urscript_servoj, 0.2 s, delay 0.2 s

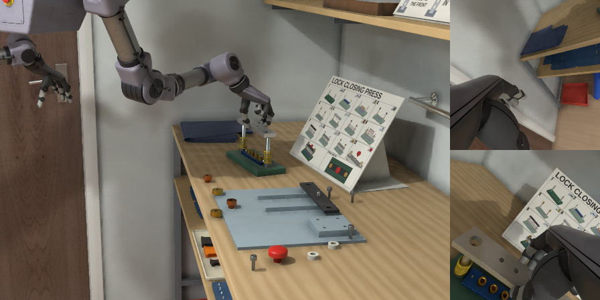R joints 26 -8 69 -29 -62 38, 632 -259 133, 3 -1 -100, 86 -50 4, 34, tips 16 22 124, 23 71 126, 5 71 125, -12 43 55, -28 40 50. L joints -34 33 137 11 -63 26, 320 340 175, 0 0 -100, -100 0 0, 96, tips 15 12 123, 26 -105 124, 5 -106 125, -16 -106 122, -40 -102 103. Torso joints 605. Base. Camera -966 -1361 589, 76 59 -27, 61 -79 1
servoj([0.4535, -0.1318, 1.1996, -0.5101, -1.0882, 0.6559]) # right
rq_move(165) # right
set_thumb([0.016, 0.022, 0.124]) # right
set_index([0.023, 0.071, 0.126]) # right
set_middle([0.005, 0.071, 0.125]) # right
set_ring([-0.012, 0.043, 0.055]) # right
set_little([-0.028, 0.040, 0.050]) # right
servoj([-0.5919, 0.5734, 2.3883, 0.1984, -1.1080, 0.4574]) # left
rq_move(0) # left
set_thumb([0.015, 0.012, 0.123]) # left
set_index([0.026, -0.105, 0.124]) # left
set_middle([0.005, -0.106, 0.125]) # left
set_ring([-0.016, -0.106, 0.122]) # left
set_little([-0.040, -0.102, 0.103]) # left
set_torso([0.605])
set_base([0.000, 0.000, 0.0000])

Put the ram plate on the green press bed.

servoj([0.4483, -0.1213, 1.0764, -0.5371, -0.9743, 0.7258]) # right
rq_move(205) # right
set_thumb([0.019, 0.057, 0.111]) # right
set_index([0.021, 0.052, 0.120]) # right
set_middle([0.005, 0.054, 0.119]) # right
servoj([-0.5905, 0.5719, 2.3878, 0.1987, -1.1086, 0.4560]) # left
